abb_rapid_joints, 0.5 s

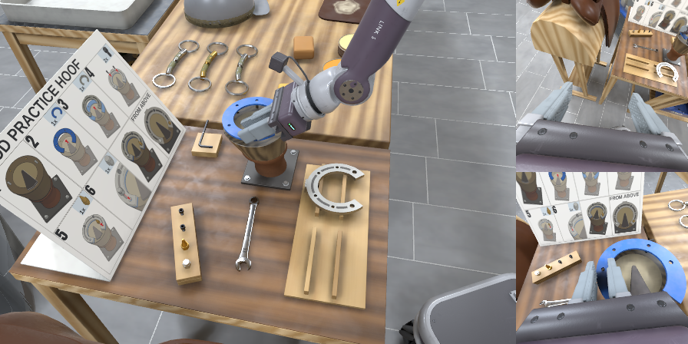R joints 10 64 17 79 -156 36 -11, 648 -347 159, 73 -37 -57, -44 -90 2, 21. L joints 28 -9 53 133 128 46 3, 358 202 297, 69 -28 -67, -37 -93 0, 94. Torso joints 865. Base. Camera 776 242 699, -16 -66 -74, -96 29 -5
T_ROB_R: MoveAbsJ [10.1,63.5,17.2,79.3,-156.5,36.4,-10.6], vmax, fine, tool0;
T_ROB_R: g_MoveTo 20.9;
T_ROB_L: MoveAbsJ [28.0,-8.6,52.6,132.8,127.7,46.2,3.3], vmax, fine, tool0;
T_ROB_L: g_MoveTo 94.0;
Set_torso [864.9];
Set_base [0.0,0.0,0.0];

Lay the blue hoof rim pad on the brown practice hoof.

T_ROB_R: MoveAbsJ [10.2,65.8,17.2,77.3,-156.9,36.7,-10.3], vmax, fine, tool0;
T_ROB_R: g_MoveTo 0.0;
Set_base [0.1,0.1,0.0];
